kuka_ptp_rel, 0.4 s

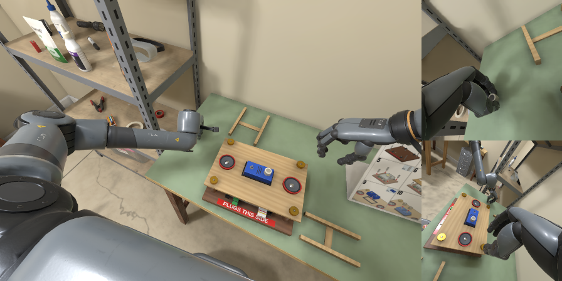R joints 21 70 -14 131 92 -72 -18, 465 -181 1089, -1 -1 -100, 35 94 -1, 27, tips 16 25 123, 25 69 125, 6 69 124, -13 40 66. L joints 40 59 -75 98 19 -57 93, 592 249 847, -1 0 -100, -95 -31 1, 14, tips 17 -30 123, 25 -61 125, 6 -60 125, -13 -40 61. Torso joints 747. Base. Camera 120 25 1494, 56 20 -80, 34 -94 0

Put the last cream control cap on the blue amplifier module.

R: PTP_REL {A1 0.15, A2 -0.09, A3 -0.17, A4 -0.13, A5 -0.06, A6 -0.03, A7 -0.01}
R: GRIP(27.8)
L: PTP_REL {A1 2.40, A2 2.98, A3 2.53, A4 14.06, A5 2.82, A6 -9.75, A7 -1.49}
L: GRIP(0.0)
L: SET_index({index_x 0.9, index_y -0.1, index_z 0.0})
L: SET_ring({ring_x -0.1, ring_y -1.2, ring_z -3.2})
